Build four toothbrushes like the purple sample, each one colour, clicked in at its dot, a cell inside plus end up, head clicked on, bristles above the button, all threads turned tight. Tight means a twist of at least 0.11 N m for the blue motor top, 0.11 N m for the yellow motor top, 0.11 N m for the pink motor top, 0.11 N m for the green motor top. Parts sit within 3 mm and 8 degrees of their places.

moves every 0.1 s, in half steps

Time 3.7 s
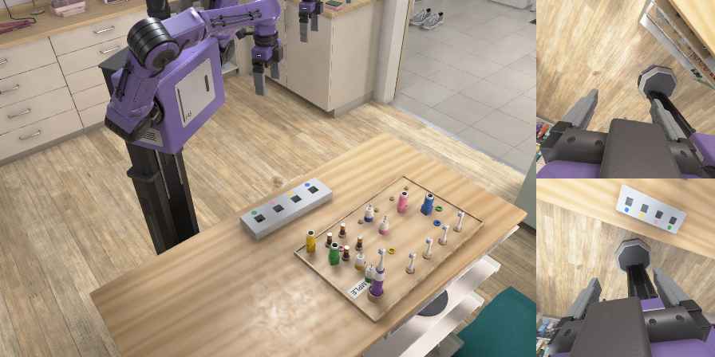C541 R494663545500600500458500409094e432603489 L531671649500600500458500409094e469598596

R497500498 L501498496 B501500504
R498500496 L501500496 B502500490
B504500475
B506500461
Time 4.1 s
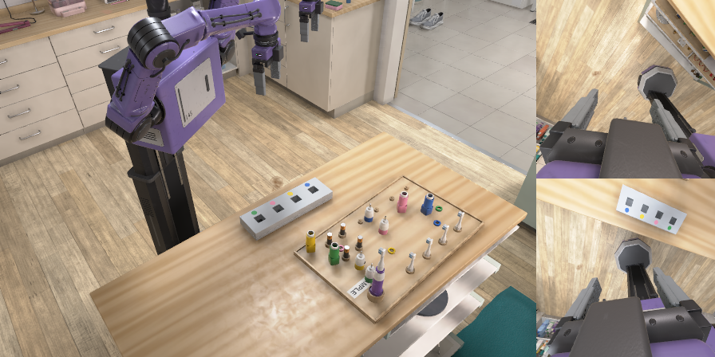C541 R494663544500600500456500410094e431603488 L533671647500600500456500410094e470598594

R502500494 L503500495 B508500449
B510500438
L501498496 B512499429
B513499422
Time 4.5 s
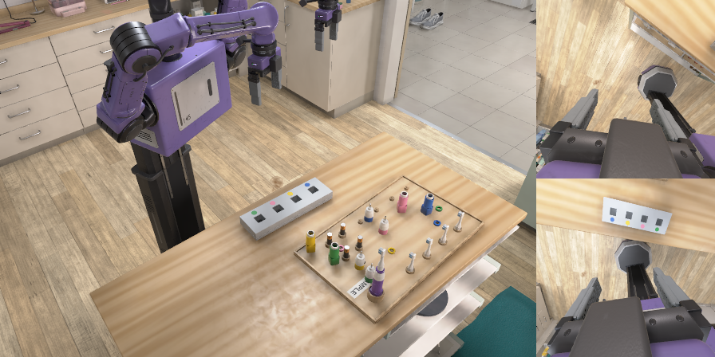C541 R492663528500600500443500418094e421603483 L547671623500600500443500418094e476598582

B514499418
B514499416
R498500499 L499500497 B514499416
B513499419
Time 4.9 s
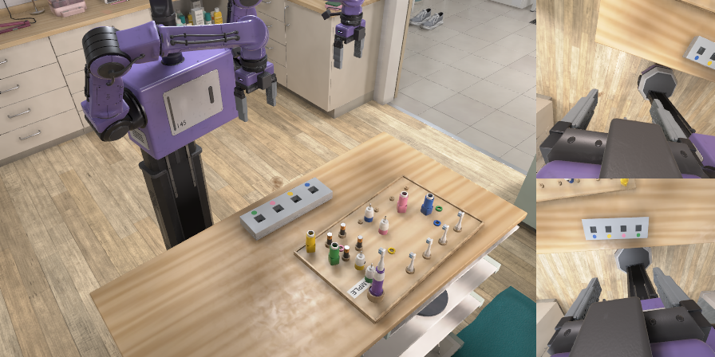C541 R485663507500600500426500433094e406603479 L561671587500600500426500433094e482598563

B513499424
B512499432
L499498502 B510500441
L501500503 B508500453
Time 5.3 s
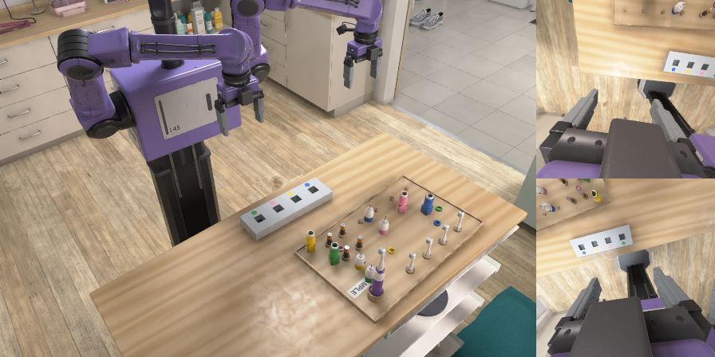C541 R475663490500600500414500449094e392603479 L565671554500600500414500449094e483598547

B506500466
L500500507 B504500480
R502498504
L500500507
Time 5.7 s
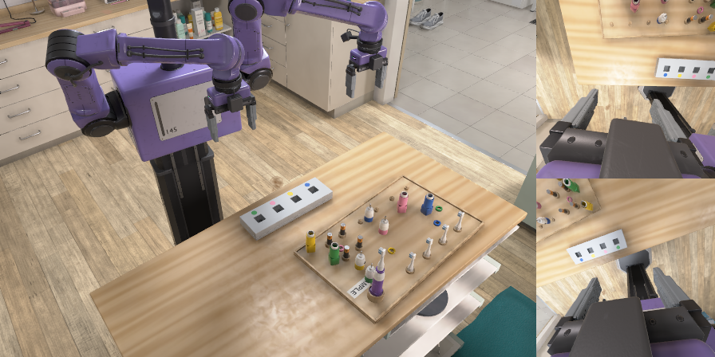C541 R471663485500600500411500455094e388603479 L565671543500600500411500455094e483598541

hold
R501500503
hold
hold
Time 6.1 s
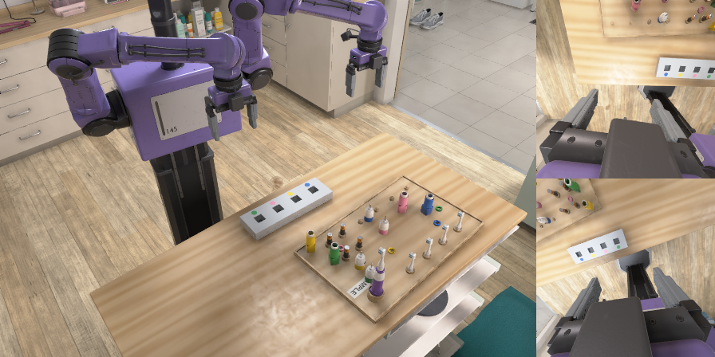C541 R472663486500600500411500455094e388603479 L565671544500600500411500455094e483598541

R493500486500504500500
R485500468500510500500
R471500435500520500500
R456500406500528500500
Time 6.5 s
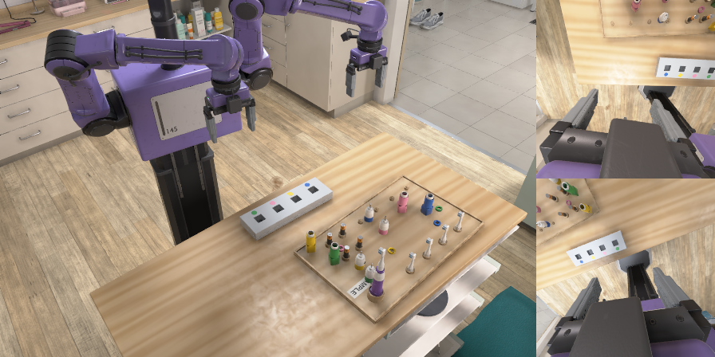C541 R470663483500600500409500458094e386603478 L565671544500600500411500455094e483598541

R447500384500536500500
R441500372500538500500e447508475
R435500373500540500500e447508479
R428498376500540500500e444508483
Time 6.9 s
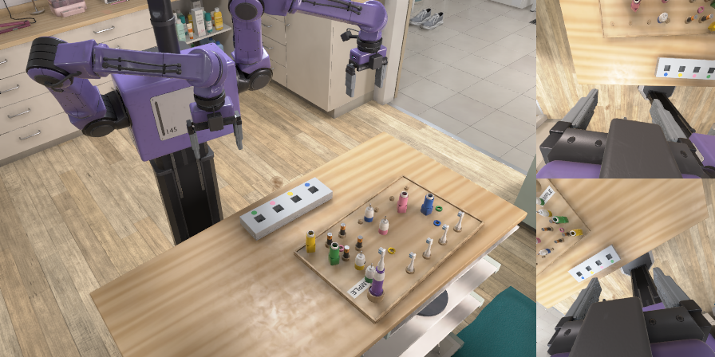C541 R461663465500600500403500476094e378604474 L565671544500600500411500455094e483598541

R421498383500540500500
R414498388499540502500
R408500389499540502500
R408500396499538502500
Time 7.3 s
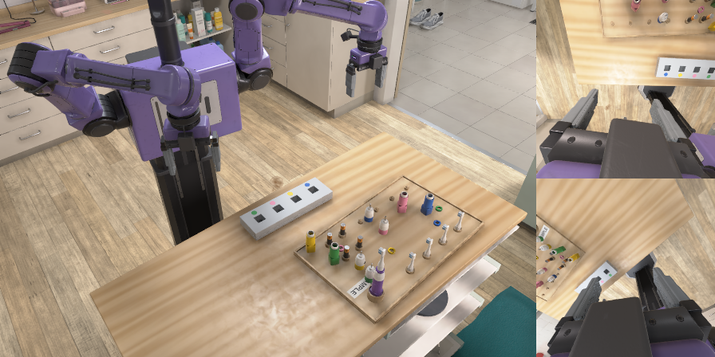C541 R449663447500600501400500497094e368606472 L565671544500600500411500455094e483598541

R423500413499532502500
R442500435499524502500
R466500461499516502500
hold
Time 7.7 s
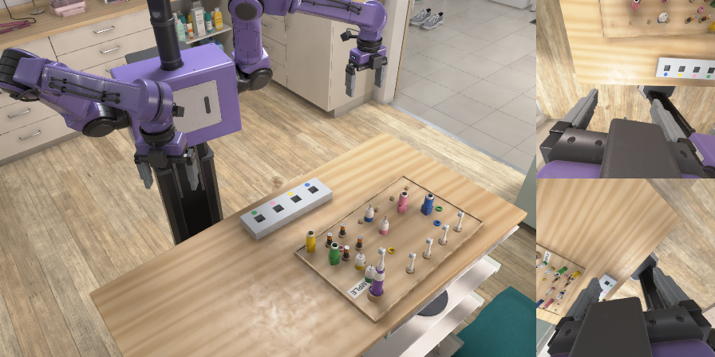C541 R438663436500600501401500511094e362608470 L565671544500600500411500455094e483598541

hold
R498498499
hold
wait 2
R500500500 L507508490500504500500
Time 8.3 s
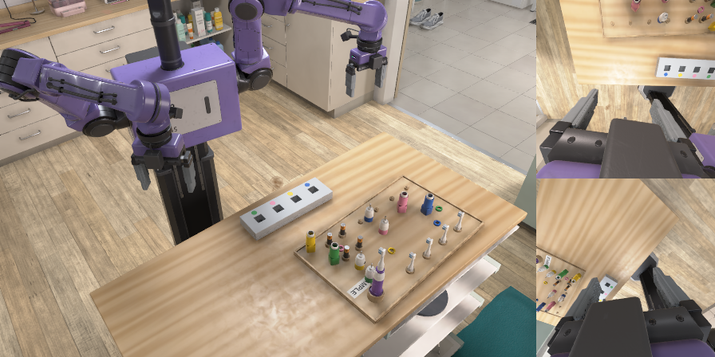C541 R438663435500600500401500513094e362608470 L565671544500600500411500455094e483598541

L514522476500510500500
L528548451500518500500
L539574430500526500460
L549594415500532500460e568526463
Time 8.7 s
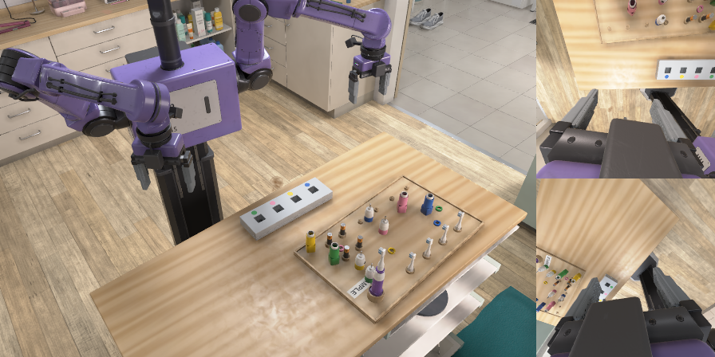C541 R437663435500600500401500513094e362608470 L568676539500600500408500461083e487599539

L553604408500536500461e576536457
L556608405498538499500e580544455
L554610404498538499500
L554610404498536499500
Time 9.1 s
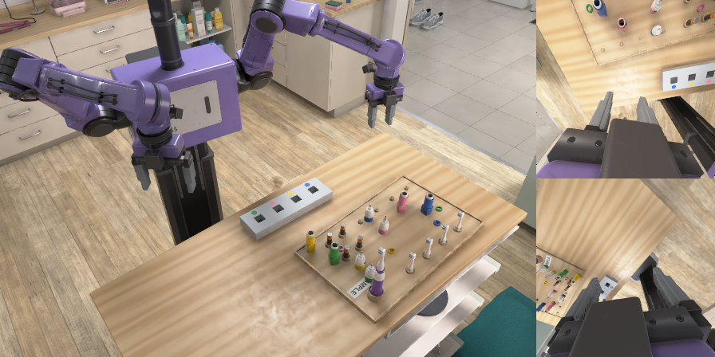C541 R438663435500600500401500513094e362608470 L576692525499600501402500479044e499605533

L555610402498536499500
L555610402498536499500
L555610402498538499500e575582459
L554608404498538499500e572590459
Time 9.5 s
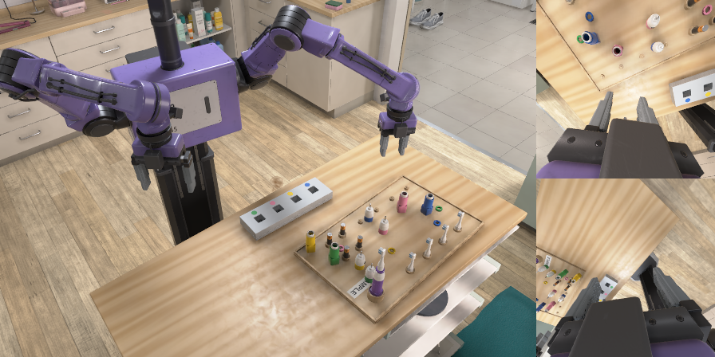C541 R438663435500600500401500513094e362608470 L584709510499600501400499498044e512615526

L553606408498536499500
L545592422497530498500
L534576441498522496500
L521554464498514496500
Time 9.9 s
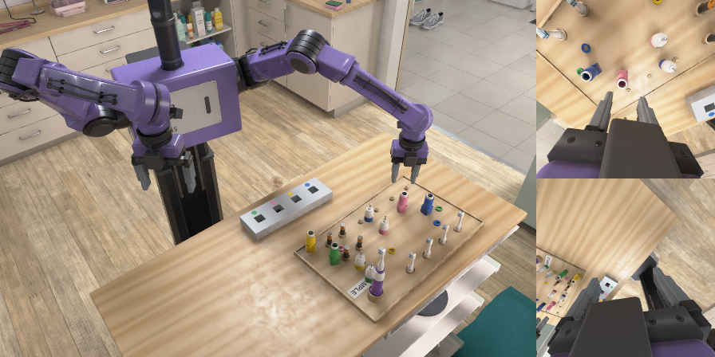C541 R438663435500600500401500513094e362608470 L591723497499600500401499515044e521629521

L510536481
L503520492
hold
hold
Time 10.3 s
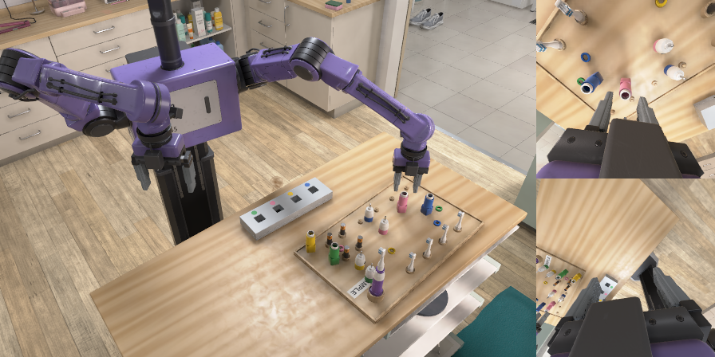C541 R438663435500600500401500513094e362608470 L592728495500600500402500518044e523632520

L500502500500500500500
hold
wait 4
L502506501
L502514501
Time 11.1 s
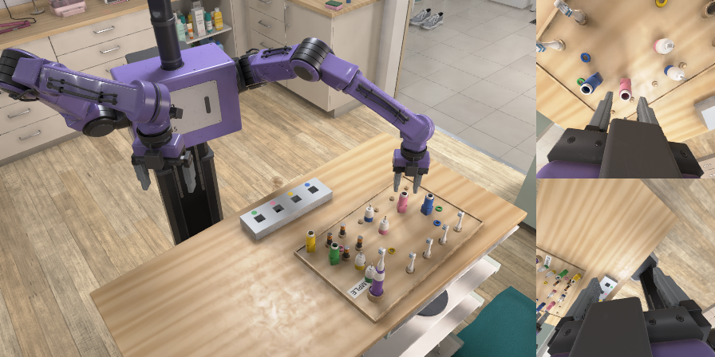C541 R438663435500600500401500513094e362608470 L592728495500600500402500518044e523632520

L502532501
L500546500
L500558500
L500562500
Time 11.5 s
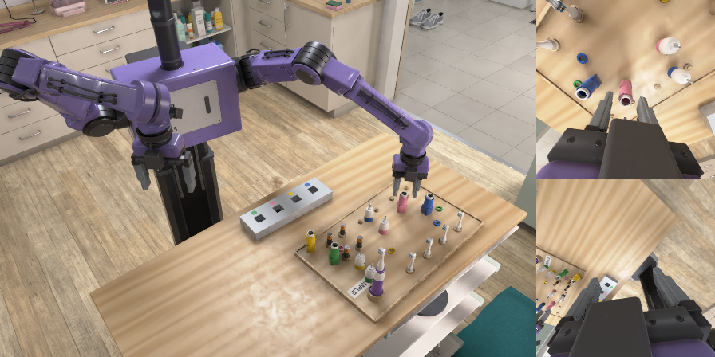C541 R438663435500600500401500513094e362608470 L592734495500600500402500518044e525636520

L500554500
L500540500e507526493
L500522500e502516494
Le499510494
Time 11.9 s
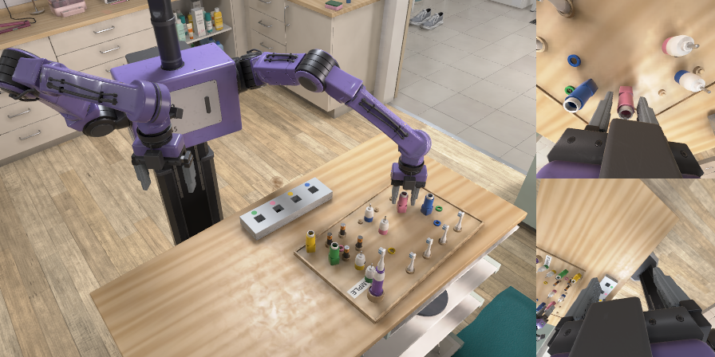C541 R438663435500600500401500513094e362608470 L592741495500600500402500518044e526640519

hold
L500500500500500500460
L500500500500500500460
L500500500500500500460
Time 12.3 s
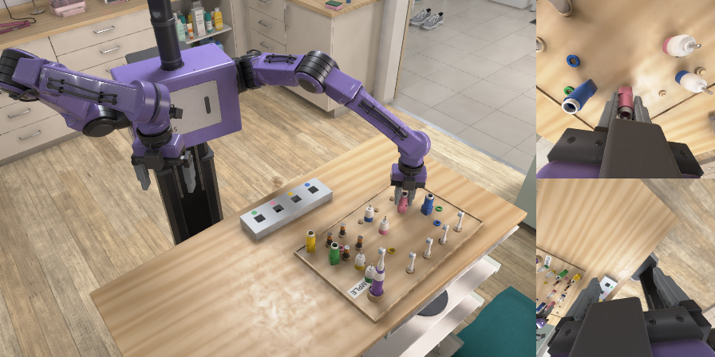C541 R438663435500600500401500513094e362608470 L592742495500600500402500518025e526641519

L500500500500500500490
L498500499500500500490
L497500501500500500490
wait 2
L500500500
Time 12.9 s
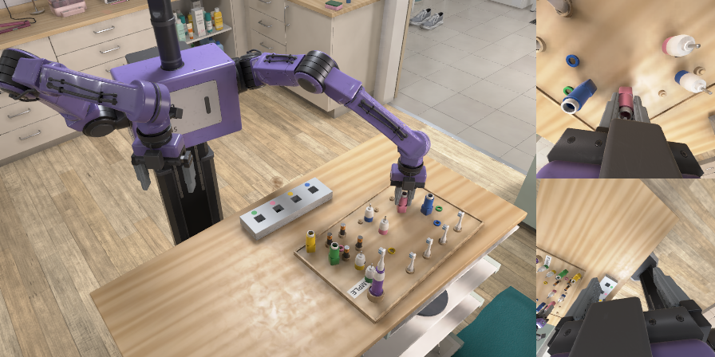C541 R438663435500600500401500513094e362608470 L592742495500600500402500518025e526640518

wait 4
L500482500
L499462502
L490426501500498500500
L476400501500496500500
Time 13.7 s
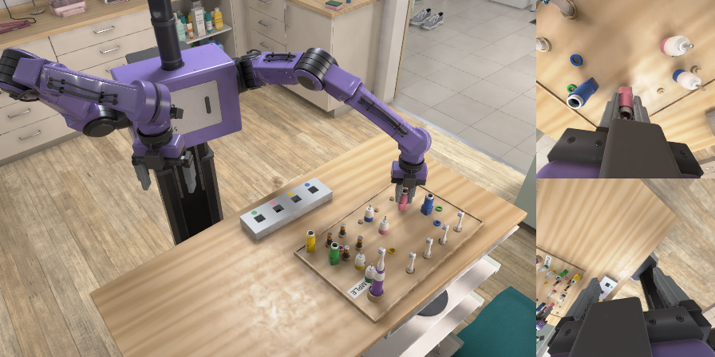C541 R438663435500600500401500513094e362608470 L592738495500600500402500518025e525638519

L441398499500490500500e435416500
L409416500500482500500e411414494
L377450501502476501500e396424487
L361478500502474501500e390438485
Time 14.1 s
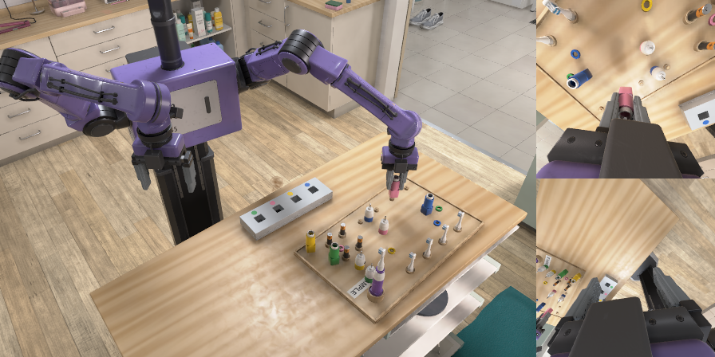C541 R438663435500600500401499513094e362608470 L582724495501600499401501511025e514625519

L354498500501472503500e389450487
L353508501501472503500e397454497
L350512502501470503500e412450514
L349512503502470501500e427444531
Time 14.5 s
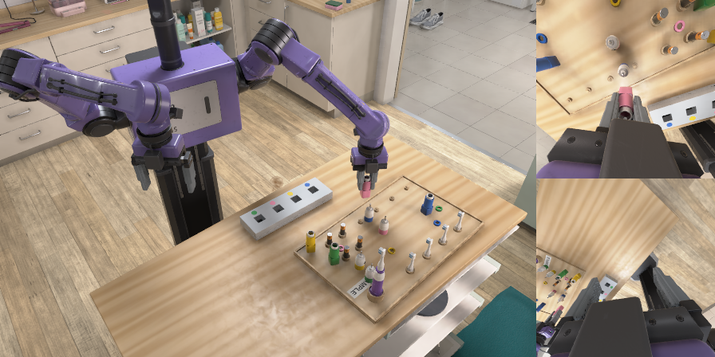C541 R438663435499600500401499513094e362608470 L560724495501600500400501496025e498617518

L347512502502472501500e439444541
L349512501502472501500e448446547
L349512501501472503500e455452547
L350512499499472502500e458458546
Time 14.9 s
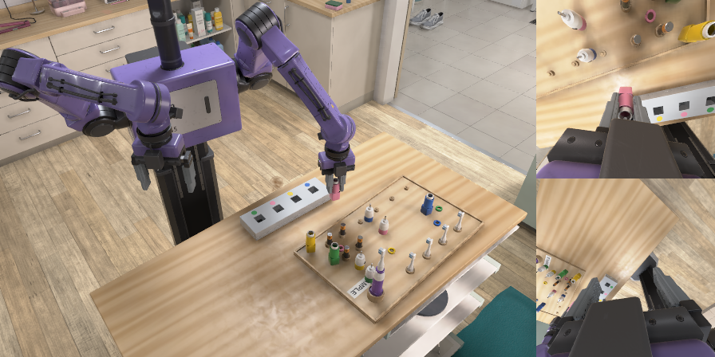C541 R438663435500600500401500513094e362608470 L537726496501600500402501481025e488609525

L350512499499472502500e460464543
L350514499499472502500e462470540
L350520499499472502500e469480530
L356526501501474503500e473488518
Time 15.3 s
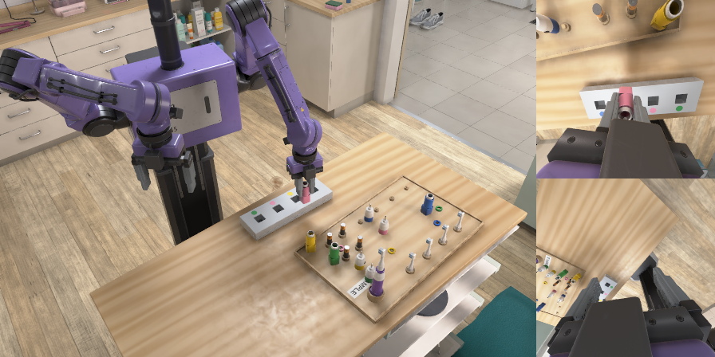C541 R438663435500600500401500513094e362608470 L515728496501600500406501467025e482604531

L379528499501478503500e483494508
L407524499499482502500e492498502
L442522500e503502495
L469520499e513504492
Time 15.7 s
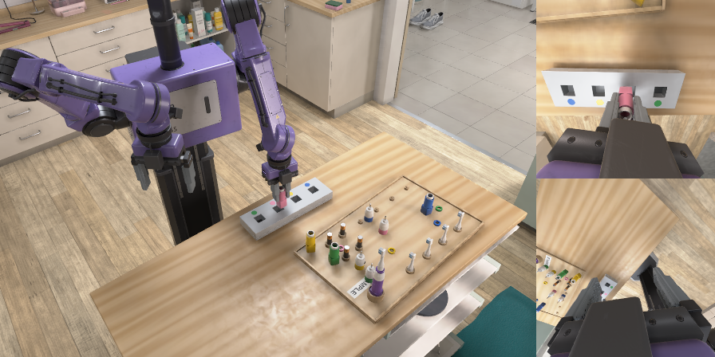C541 R438663435500600500401500513094e362608470 L499732496501600500410500457025e479603531

Le514506493
hold
L498504499
hold
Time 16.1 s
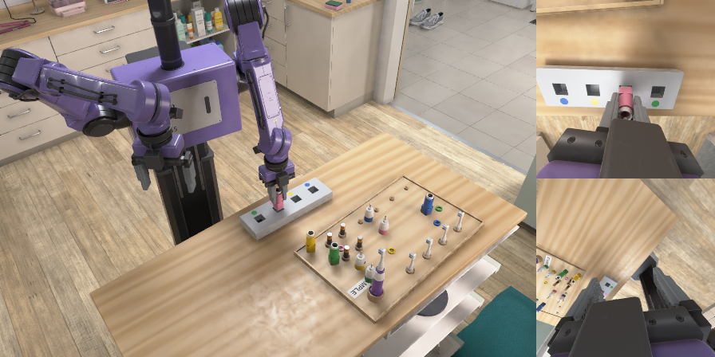C541 R438663435500600500401500513094e362608470 L497734496500600500410500456025e481604531

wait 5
L501500503
L499502504502502501500
L499506504
L501510503
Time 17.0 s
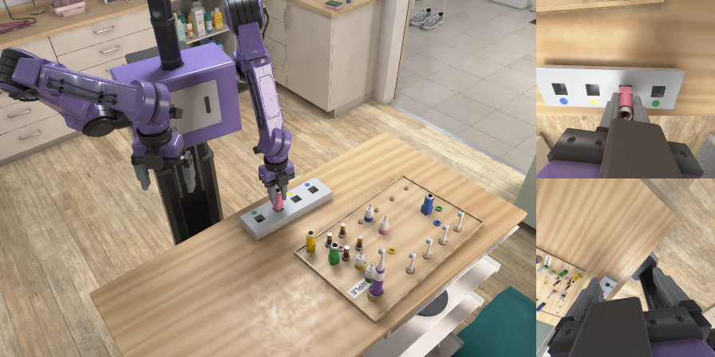C541 R438663435500600500401500513094e362608470 L497734496500600500410500457025e481604530

L500516500500500500500
L500522500
L500526500
L500530500
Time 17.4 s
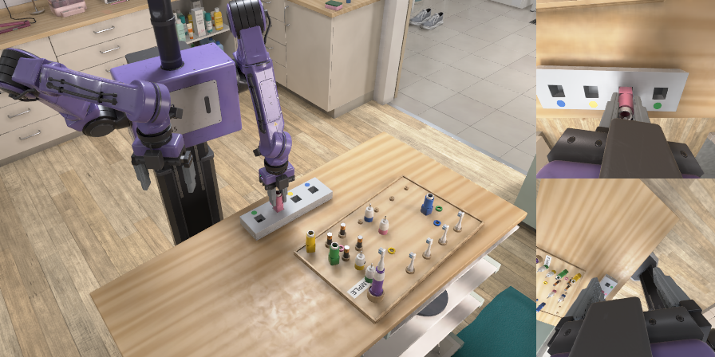C541 R438663435500600500401500513094e362608470 L497737496500600500410500457025e483606528

L500528500
L500528500
L500524500
L500522500
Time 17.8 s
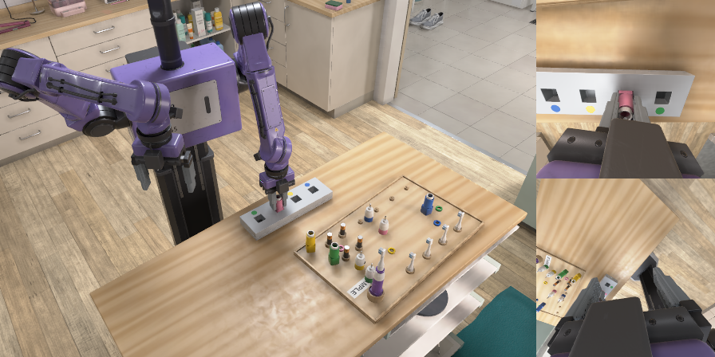C541 R438663435500600500401500513094e362608470 L497741496500600500410500457025e484608525

L502522501
L502526501
hold
L502524501
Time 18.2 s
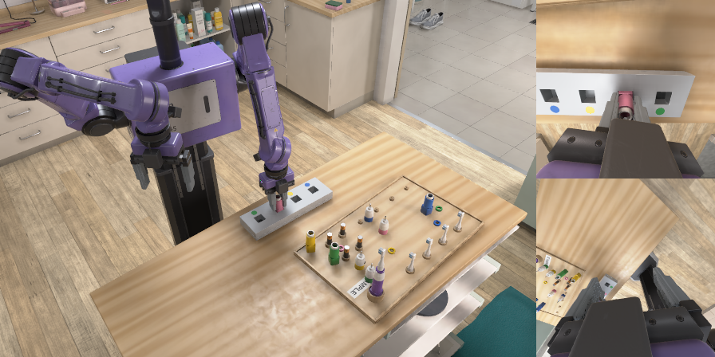C541 R437663435500600500401500513094e362608470 L497741496500600499410500457025e484608524

L502514501
L502504501
L502494501
L502488501
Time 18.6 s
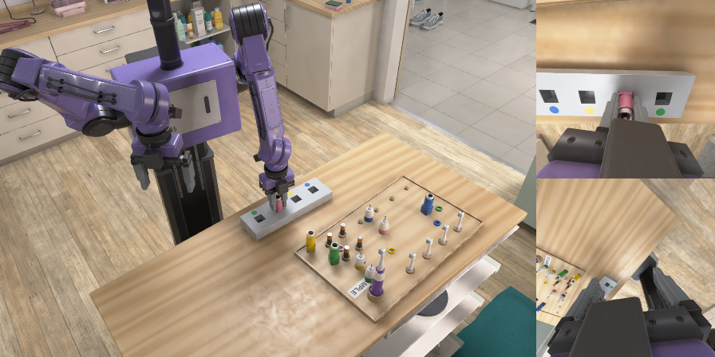C541 R437663435500600500401500513094e362608470 L497742496500600499410500457025e484608524

L502486501
hold
hold
hold
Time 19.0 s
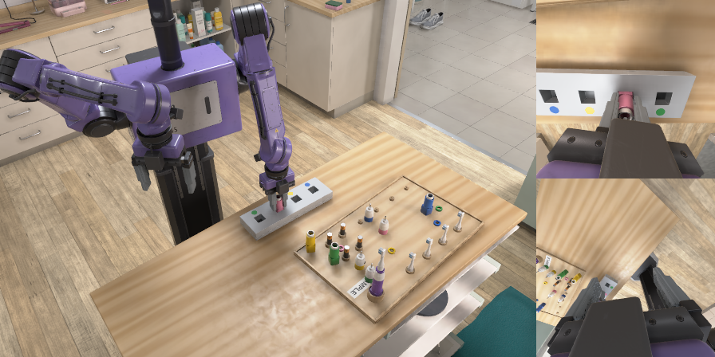C541 R438663435500600500401500513094e362608470 L497741496499600500410499457025e484608525

hold
hold
L500492500
L500494500
L500500500
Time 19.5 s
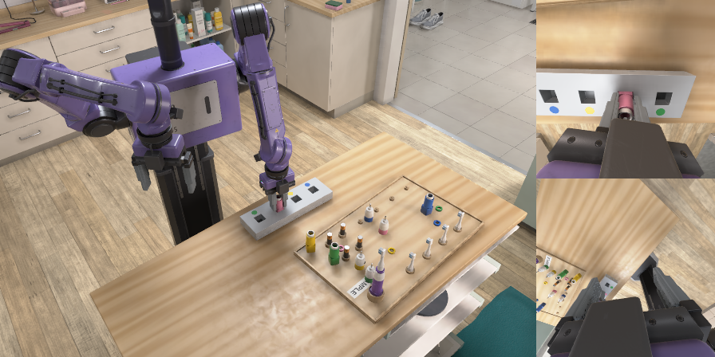C541 R438663435500600500401500513094e362608470 L497741496500600500410500457025e484608525

L501504503
L501508503
L501514503
L501518503
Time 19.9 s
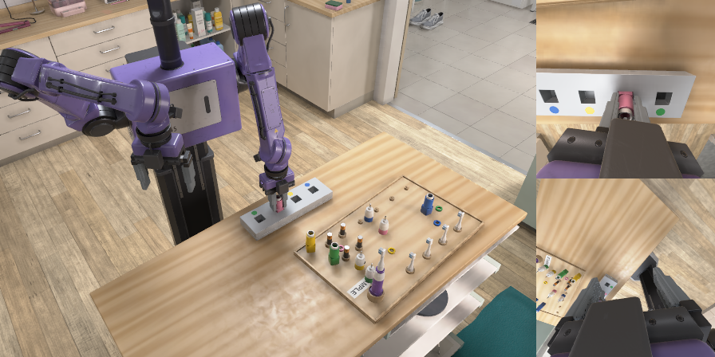C541 R437663435500600500401500513094e362608470 L497742496500600499410500457025e484608524

L501524503
L501528503
L501530503
hold
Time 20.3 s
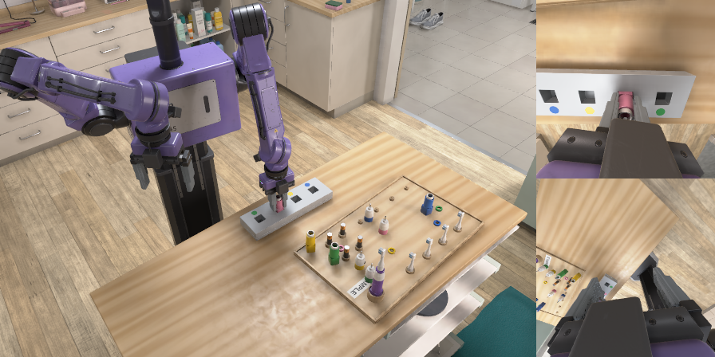C541 R437663435500600500401500513094e362608470 L497742496500600499410500457025e485609524

hold
L501526503
L501520503
L501512503
L501504503
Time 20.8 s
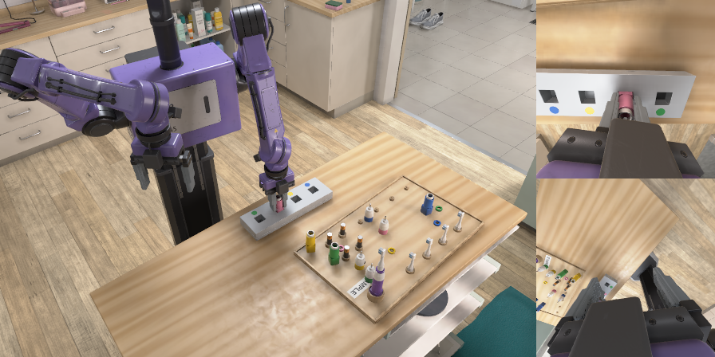C541 R437663435500600500401500513094e362608470 L497742496500600499410500457025e485609524

L501498503
L501492503
hold
hold
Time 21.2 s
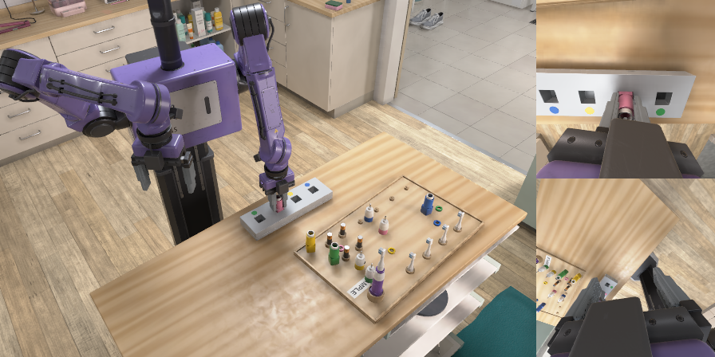C541 R438663435500600500401500513094e362608470 L497742496500600499410500457025e484608525

hold
hold
L501492503502500501513
hold
L499496502
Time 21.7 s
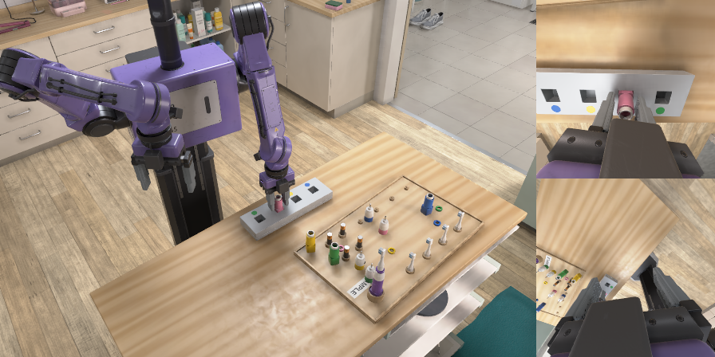C541 R438663435500600500401500513094e362608470 L497740496500600500410500457038e484607525

hold
hold
hold
hold
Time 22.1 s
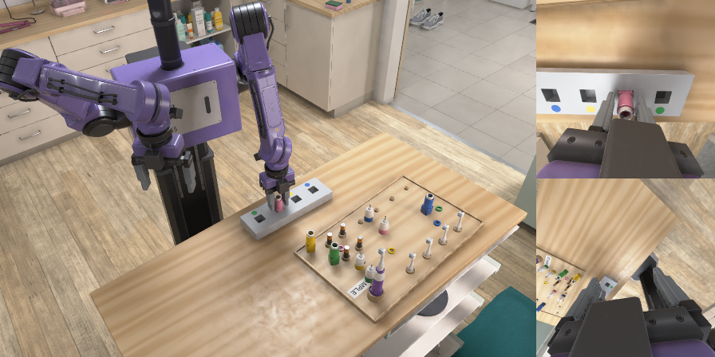C541 R438663435500600500401500513094e362608470 L497741496500600500410500457038e484608525

hold
L500480500
L501458498
L508422488500504500500e483458558
